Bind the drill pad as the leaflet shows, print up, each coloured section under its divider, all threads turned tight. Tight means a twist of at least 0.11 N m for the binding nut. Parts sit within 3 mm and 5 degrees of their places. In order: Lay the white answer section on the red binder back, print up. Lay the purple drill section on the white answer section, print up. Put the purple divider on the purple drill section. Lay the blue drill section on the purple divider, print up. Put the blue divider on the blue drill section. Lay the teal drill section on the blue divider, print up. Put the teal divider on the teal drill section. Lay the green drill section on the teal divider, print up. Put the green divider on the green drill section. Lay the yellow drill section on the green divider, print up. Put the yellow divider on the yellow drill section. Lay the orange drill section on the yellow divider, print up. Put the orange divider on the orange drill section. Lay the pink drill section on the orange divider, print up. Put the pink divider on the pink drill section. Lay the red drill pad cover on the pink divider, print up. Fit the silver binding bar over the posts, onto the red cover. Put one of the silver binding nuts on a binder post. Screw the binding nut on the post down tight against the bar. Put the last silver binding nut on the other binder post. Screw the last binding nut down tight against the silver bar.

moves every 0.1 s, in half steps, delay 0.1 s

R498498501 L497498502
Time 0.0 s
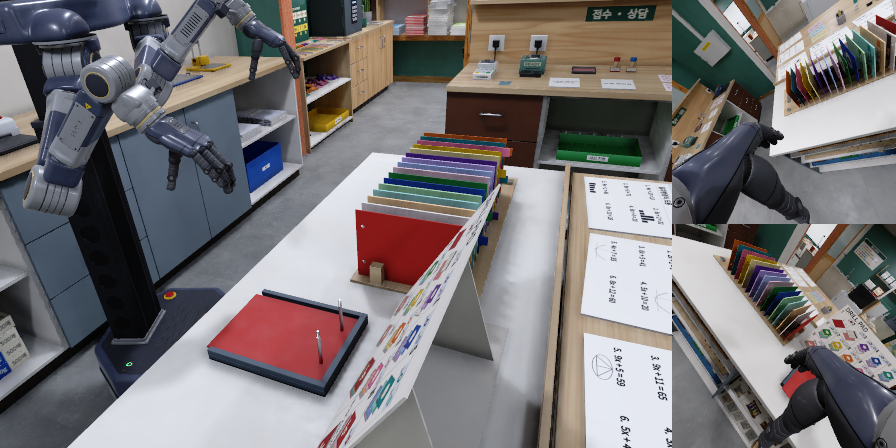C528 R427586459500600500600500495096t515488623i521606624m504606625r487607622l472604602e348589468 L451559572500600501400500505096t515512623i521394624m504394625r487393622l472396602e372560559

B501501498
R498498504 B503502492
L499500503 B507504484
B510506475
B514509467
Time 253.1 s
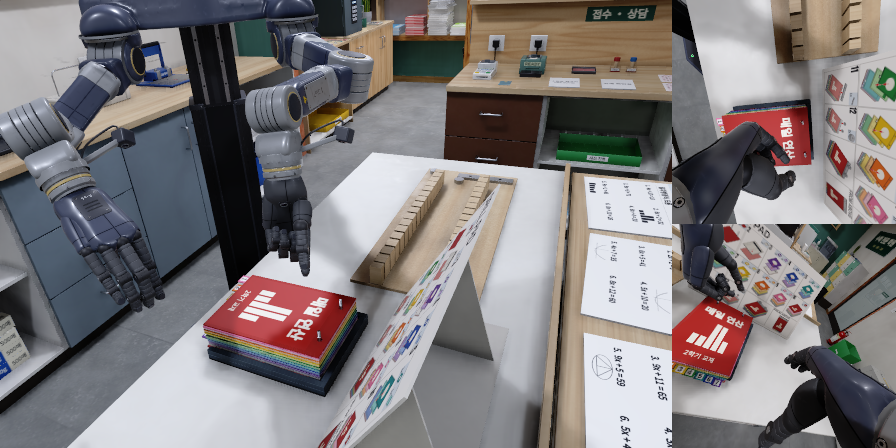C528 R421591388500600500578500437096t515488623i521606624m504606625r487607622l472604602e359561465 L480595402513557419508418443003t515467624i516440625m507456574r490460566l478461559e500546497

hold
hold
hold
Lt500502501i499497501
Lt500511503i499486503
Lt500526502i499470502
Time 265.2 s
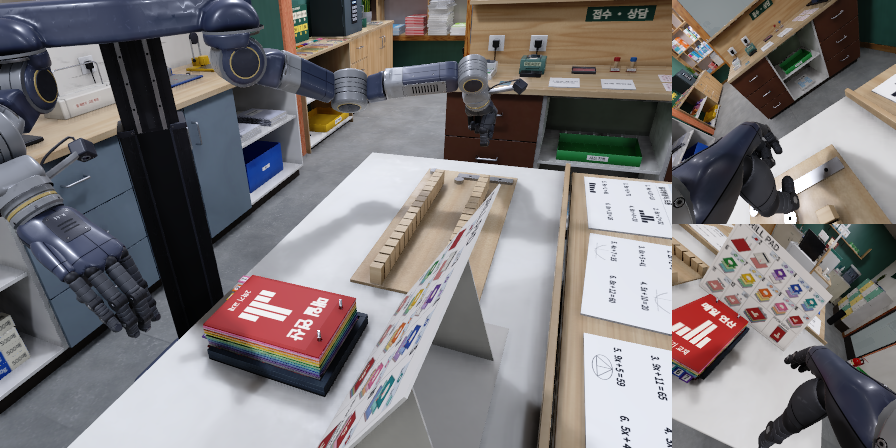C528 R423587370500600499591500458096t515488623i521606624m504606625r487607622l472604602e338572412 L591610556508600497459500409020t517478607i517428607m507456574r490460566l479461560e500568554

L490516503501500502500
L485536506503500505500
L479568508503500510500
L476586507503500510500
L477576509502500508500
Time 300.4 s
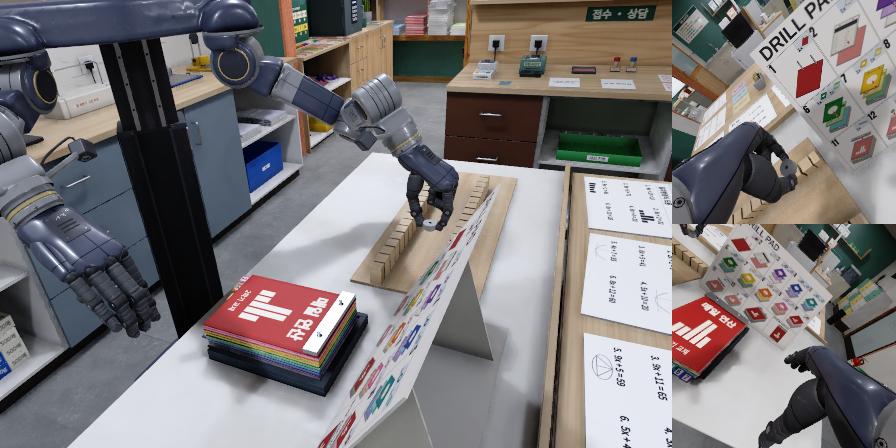C528 R423587370500600499591500458096t515488623i521606624m504606625r487607622l472604602e338572412 L530602433498600501419498558010t516472624i515437625m506455563r490458556l478458551e505579522

L406498395497558499500e508486435
L402498397497552499500
L401496398499546498500
L402498404500538500500e494482415
L407498413498528501500e490480420
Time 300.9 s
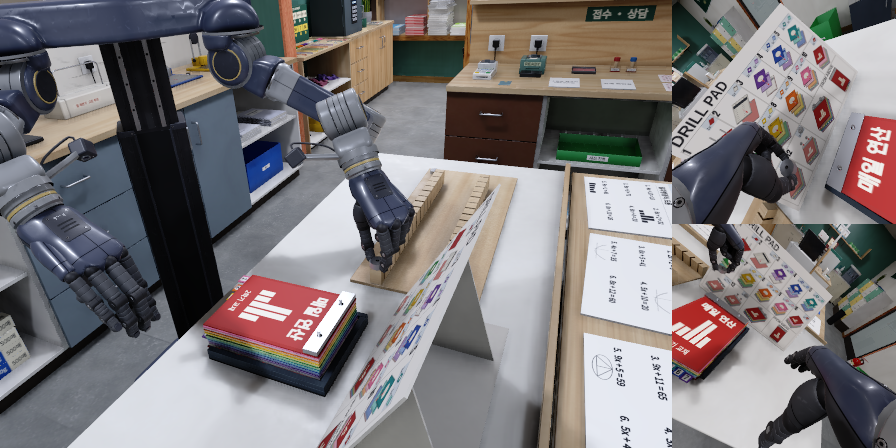C528 R423587370500600499591500458096t515488623i521606624m504606625r487607622l472604602e338572412 L503602405500600501454499589010t516472624i515437625m506455563r490458556l478458551e505575502

L417498426497518499500
L430498439497510499500
L448502454498506501500
L463514468
L477524481
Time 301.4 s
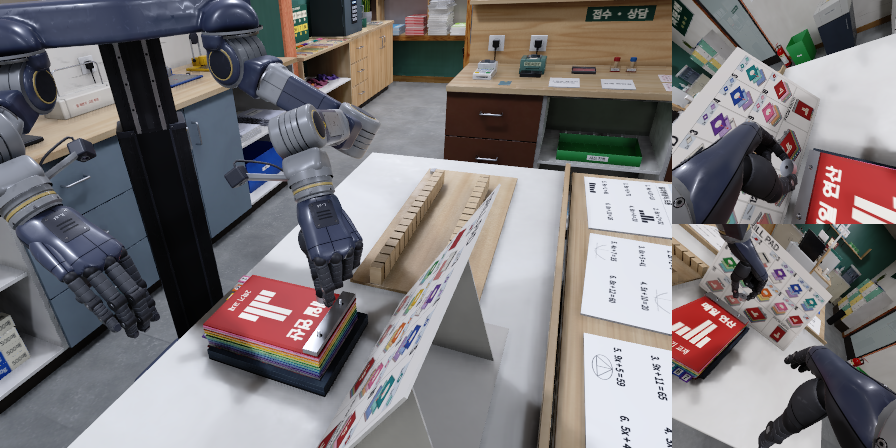C528 R423587370500600499591500458096t515488623i521606624m504606625r487607622l472604602e338572412 L486603389499600501464499593010t516472624i515437625m506455563r490458556l478458551e500573487

L489528493
L495520499
L498508501
hold
hold
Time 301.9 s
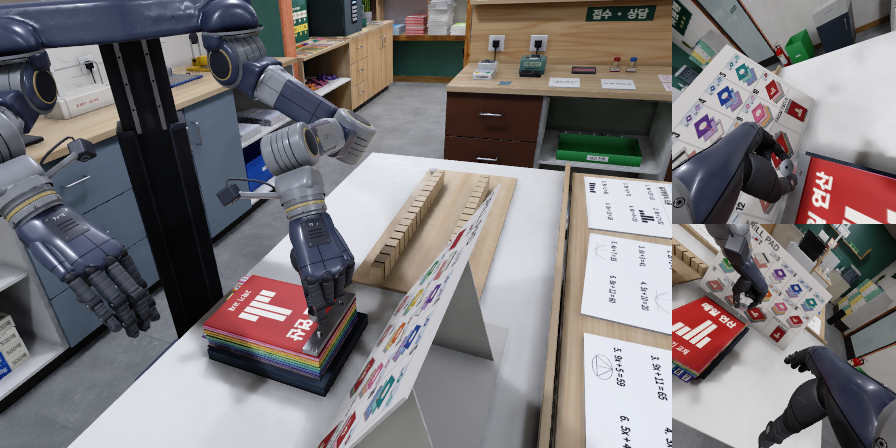C528 R423587370500600499591500458096t515488623i521606624m504606625r487607622l472604602e338572412 L485608388499600500464499593010t516472624i515437625m506455563r490458556l478458551e499575486

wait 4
Lt500484496r500499500
hold
L499498503
hold
hold
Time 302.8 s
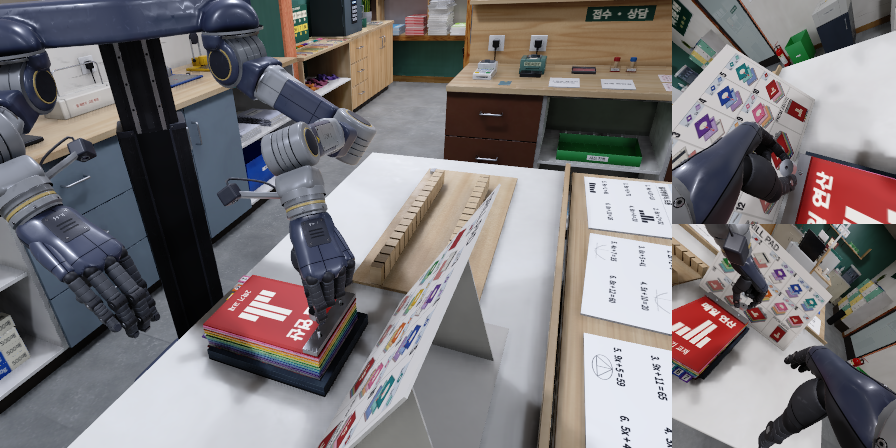C528 R423587370500600499591500458096t515488623i521606624m504606625r487607622l472604602e338572412 L485608388499600500464499593010t514471625i515437625m506455563r490457556l478458551e499575486

L499500503
hold
hold
L498502501e502494496
L498506501
L498512501501500497500
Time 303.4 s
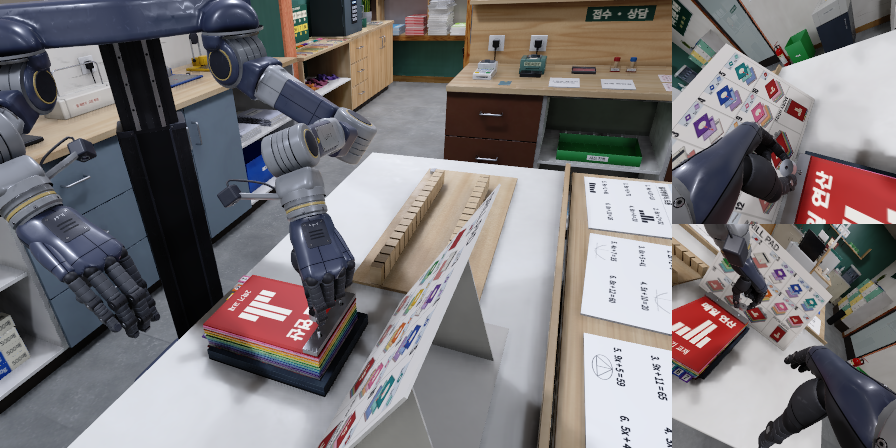C528 R423587370500600499591500458096t515488623i521606624m504606625r487607622l472604602e338572412 L485609388499600500464499593010t514471625i515437625m506455563r490457556l478458551e499575486

L498518501
L497520502
L498518504t502484496
L499514503500500500500
L498510501
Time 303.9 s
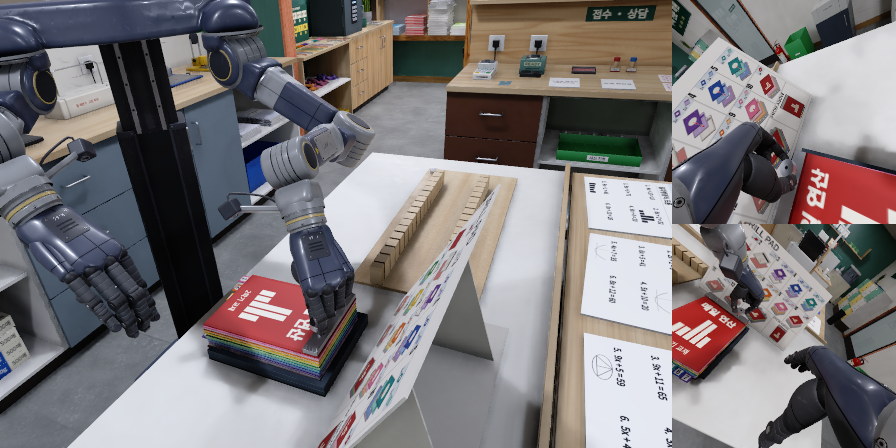C528 R423587370500600499591500458096t515488623i521606624m504606625r487607622l472604602e338572412 L485614388500600501464499593010t514471625i515437625m506455563r490457556l478458551e498577487

L498508501
L499508503
L499506503
hold
L499502503
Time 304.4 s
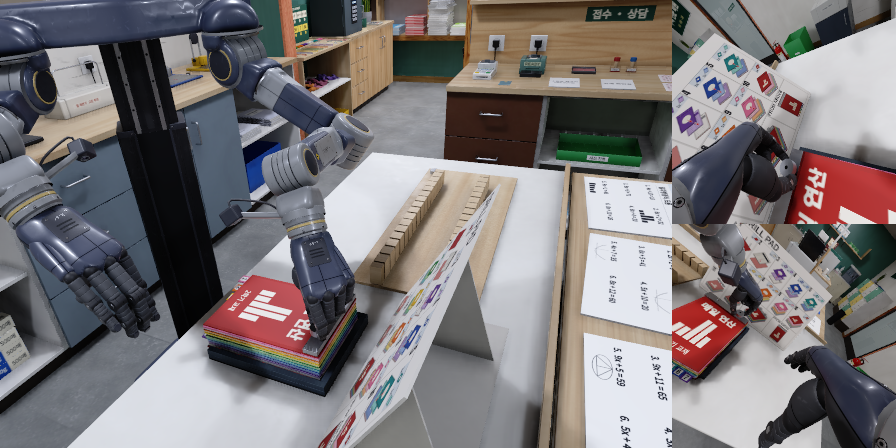C528 R423587370500600499591500458096t515488623i521606624m504606625r487607622l472604602e338572412 L485616388500600501464499593010t515471625i515437625m506455563r490457556l478458551e498578487

hold
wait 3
L501500502500522500500t503480493i503519494
L499500503500546500500t503479492i503520493
L500500504500566500500e515486514
L499500503500580500500
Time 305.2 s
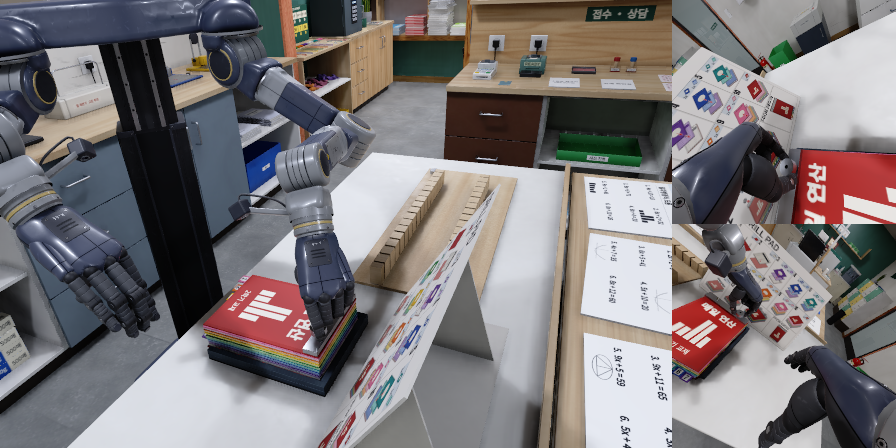C528 R423587370500600499591500458096t515488623i521606624m504606625r487607622l472604602e338572412 L485616388501600501493499600009t516470624i515436626m506455563r490457556l478458551e500576490

L500498504500584500500
L500498504498586501500
L499498503499590503500
L499498503501592502500
L499498503500590500500t500481494i504522493
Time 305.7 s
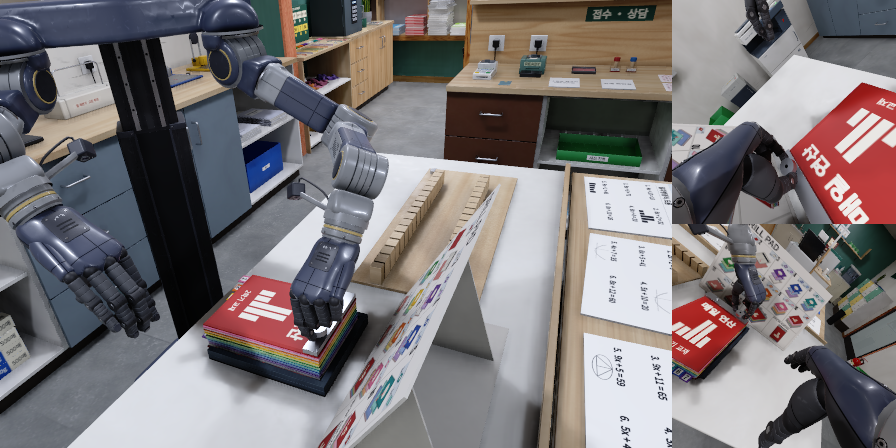C528 R423587370500600499591500458096t515488623i521606624m504606625r487607622l472604602e338572412 L485616388501600501568499573009t517470624i515436626m506455563r490457556l478458551e498571482

L499498503500584500500
L498498504500566500500
L498498504500534500500
hold
hold
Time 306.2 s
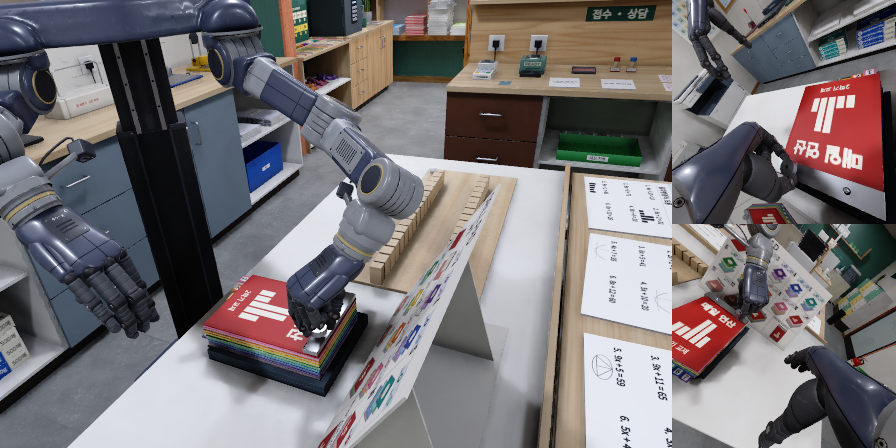C528 R423587370500600499591500458096t515488623i521606624m504606625r487607622l472604602e338572412 L485616388500600500594500535010t516471624i516436626m506455563r490457556l478458551e491563468

hold
L500498504500498500500t500488497i501512496
L500498504500492500500t500499500i500501500
L500498504499470498500t500501500i500499500e525516531
L499498503499446498500t501503500i501498500
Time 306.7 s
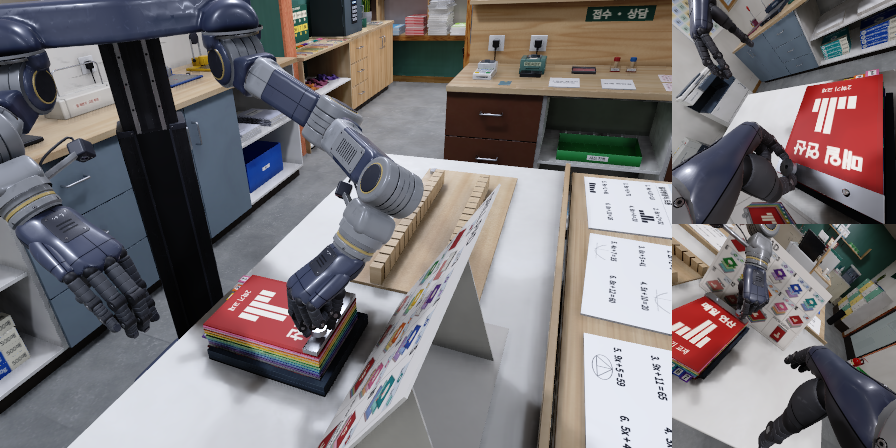C528 R423587370500600499591500458096t515488623i521606624m504606625r487607622l472604602e338572412 L485616388500600500590500544012t515472624i516434626m506455563r490457556l478458551e494565472

L499500503500424500500t501504500i500497500
L499500503500410500500t501505500i500495499m500501502r500501502l500501501
L498498504498406501500t500502500i499497499m500501506l500501504
L497498502498406501500t499500500i499499499r500502506l500501503e489556541
L497498499498406501500m500500506r500501504l501501505
